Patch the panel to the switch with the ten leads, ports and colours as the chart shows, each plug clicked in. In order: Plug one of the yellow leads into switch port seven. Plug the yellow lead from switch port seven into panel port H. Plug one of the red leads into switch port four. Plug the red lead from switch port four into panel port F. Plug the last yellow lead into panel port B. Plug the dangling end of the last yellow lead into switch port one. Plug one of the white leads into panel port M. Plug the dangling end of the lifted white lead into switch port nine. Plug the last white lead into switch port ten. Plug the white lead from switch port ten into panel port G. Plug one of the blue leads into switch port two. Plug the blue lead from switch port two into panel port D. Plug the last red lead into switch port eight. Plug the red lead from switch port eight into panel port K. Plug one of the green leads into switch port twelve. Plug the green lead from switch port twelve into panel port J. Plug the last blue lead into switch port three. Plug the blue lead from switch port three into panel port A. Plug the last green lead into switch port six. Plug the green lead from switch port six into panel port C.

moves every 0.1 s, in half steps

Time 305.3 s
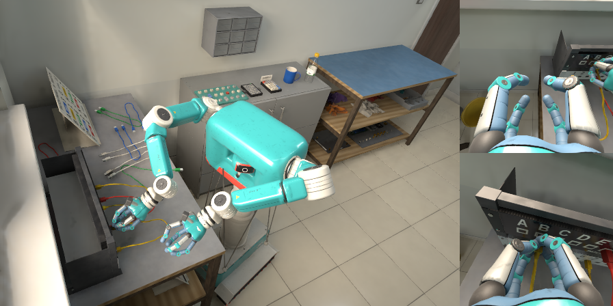C541 R438748423429555456480544587005t500500620i506500623m500518622r489500621e458698514 L485730395426553459433440544036t500525623i525500623m500475623r475500623e590668420

hold
R496498500
hold
R492498498
R490498497
R488498496
R487498496
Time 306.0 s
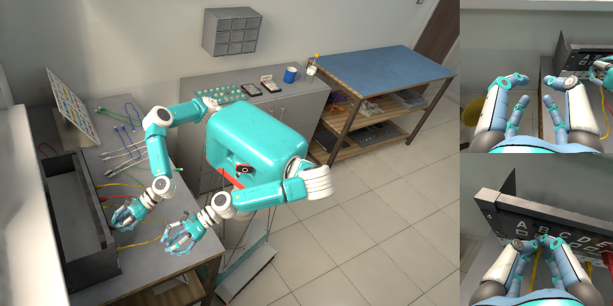C541 R437748423429555456480544587005t500500620i506500623m500519622r489500621e458699514 L485730395426553459433440544036t500525623i525500623m500475623r475500623e590668420

R484500496
R480500495
R477502493
R475502492r530500474
R475502492499500502500
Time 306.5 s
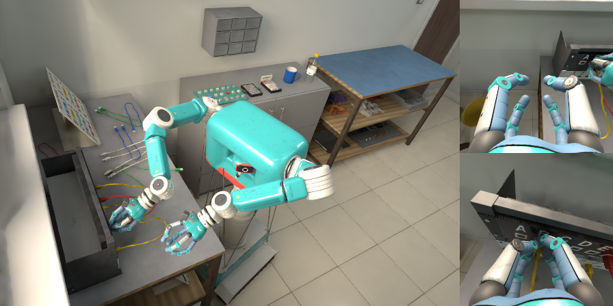C541 R436748422429555456480544587005t500501620i507500623m500519622r490500621e458700514 L485729395426553459433440544036t500525623i525500623m500475623r475500623e590668420

R484502496
R486502497
R491500500
R495500502
R496500503
